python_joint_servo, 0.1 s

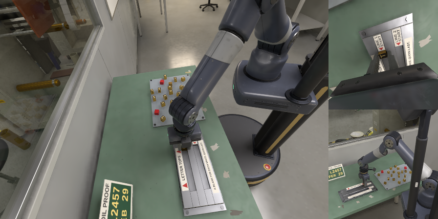R joints -57 58 73 0 50 124, 344 448 27, 0 0 -100, -92 -40 0, 26. Torso joints 527. Base. Camera 280 733 594, 27 -60 -75, -95 -30 -10
arm.servo_j([-1.003, 1.012, 1.266, 0.005, 0.864, 2.156])
arm.gripper.move(0.026)
torso.move(0.527)
base.move(0.000, 0.000, 0.000)

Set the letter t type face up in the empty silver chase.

arm.servo_j([-1.003, 1.012, 1.265, 0.004, 0.865, 2.157])
arm.gripper.move(0.035)
